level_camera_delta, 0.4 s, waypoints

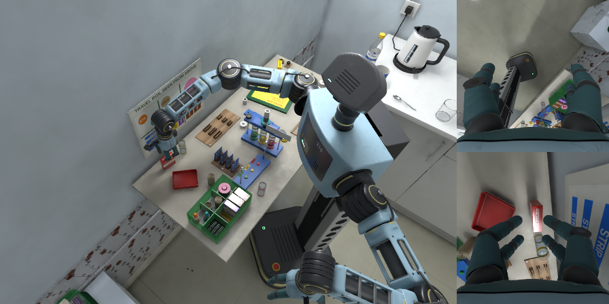R -245 1072 739, -9 99 5, -64 -10 76, 31, tips 19 -24 131, 19 24 131, -19 24 131, -19 -24 131. L 191 871 159, 0 100 1, -99 0 11, 112, tips 19 66 131, 19 -66 131, -19 -66 131, -19 66 131. Base. Camera 1190, 1 82 57, 100 -1 0

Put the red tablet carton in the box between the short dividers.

R491516515505497498501t500500500i500500500m500500500r500500500 L501500500500500500500 B500500500
